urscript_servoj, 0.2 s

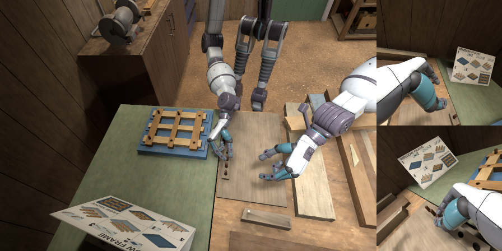R joints 28 1 -43 76 -28 -39 121, 729 178 53, 46 69 -55, 79 -60 -10, 0, tips 21 42 153, 25 69 155, 9 54 86. L joints 56 61 -65 88 62 -17 72, 783 348 222, 28 -68 -67, -92 -39 2, 28, tips 22 -24 153, 22 -92 155, 9 -55 93. Torso joints 552. Camera 1134 376 892, -44 -42 -79, -55 82 -13
servoj([0.4942, 0.0189, -0.7446, 1.3288, -0.4862, -0.6787, 2.1143]) # right
rq_move(255) # right
set_thumb([0.021, 0.042, 0.153]) # right
set_index([0.025, 0.069, 0.155]) # right
set_middle([0.009, 0.054, 0.086]) # right
servoj([0.9796, 1.0664, -1.1420, 1.5321, 1.0756, -0.3039, 1.2488]) # left
rq_move(194) # left
set_thumb([0.022, -0.024, 0.153]) # left
set_index([0.022, -0.092, 0.155]) # left
set_middle([0.009, -0.055, 0.093]) # left
set_torso([0.552])

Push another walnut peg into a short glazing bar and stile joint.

servoj([0.5018, 0.0361, -0.7591, 1.3731, -0.4525, -0.7185, 2.0996]) # right
set_thumb([0.022, 0.052, 0.150]) # right
set_index([0.026, 0.060, 0.152]) # right
set_middle([0.009, 0.054, 0.083]) # right
servoj([0.9777, 1.0649, -1.1435, 1.5301, 1.0753, -0.3034, 1.2487]) # left
